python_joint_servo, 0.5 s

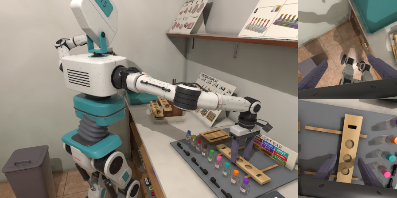R joints 91 106 -106 72 -86 76 -91, 215 -727 849, 0 -1 -100, -84 55 0, 68. L joints 128 60 -98 116 -61 105 -92, 351 266 1116, 0 0 -100, 50 -86 0, 128. Torso joints 361. Base. Camera -590 -781 1407, 77 53 -36, 57 -82 -1
right.servo_j([1.595, 1.844, -1.850, 1.257, -1.504, 1.322, -1.586])
right.gripper.move(0.068)
left.servo_j([2.243, 1.055, -1.703, 2.029, -1.069, 1.826, -1.597])
left.gripper.move(0.128)
torso.move(0.361)
base.move(0.000, 0.000, 0.000)

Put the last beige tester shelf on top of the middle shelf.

right.servo_j([1.580, 1.823, -1.910, 1.237, -1.467, 1.253, -1.594])
right.gripper.move(0.028)
